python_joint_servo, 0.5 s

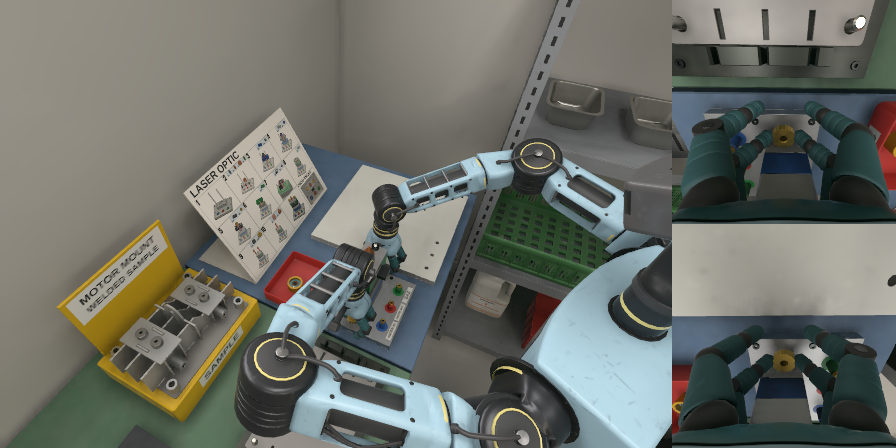R joints 98 5 -113 71 -74 72 35, 507 13 24, 0 0 -100, -89 -46 0, 40, tips 19 -28 131, 19 28 131, -19 19 130, -19 -19 130. L joints 108 48 -121 116 -87 69 91, 422 182 25, 0 0 -100, 89 46 0, 41, tips 18 28 131, 19 -28 131, -19 -19 130, -19 18 130. Torso joints 656. Base. Camera 80 473 825, 56 -41 -72, -59 -81 0
right.servo_j([1.716, 0.080, -1.980, 1.243, -1.299, 1.248, 0.617])
right.gripper.move(0.040)
right.move_thumb(0.019, -0.028, 0.131)
right.move_index(0.019, 0.028, 0.131)
right.move_middle(-0.019, 0.019, 0.130)
right.move_ring(-0.019, -0.019, 0.130)
left.servo_j([1.885, 0.836, -2.119, 2.017, -1.513, 1.202, 1.586])
left.gripper.move(0.041)
left.move_thumb(0.018, 0.028, 0.131)
left.move_index(0.019, -0.028, 0.131)
left.move_middle(-0.019, -0.019, 0.130)
left.move_ring(-0.019, 0.018, 0.130)
torso.move(0.656)
base.move(0.000, 0.000, 0.000)

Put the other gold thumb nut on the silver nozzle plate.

right.servo_j([1.907, 0.097, -1.869, 1.218, -1.170, 1.458, 0.522])
right.gripper.move(0.041)
right.move_middle(-0.019, -0.003, 0.120)
right.move_ring(-0.019, 0.003, 0.120)
left.servo_j([2.103, 0.885, -1.981, 2.022, -1.270, 1.447, 1.576])
left.move_thumb(0.018, 0.029, 0.131)
left.move_index(0.019, -0.029, 0.131)
left.move_middle(-0.019, 0.003, 0.120)
left.move_ring(-0.019, -0.003, 0.121)
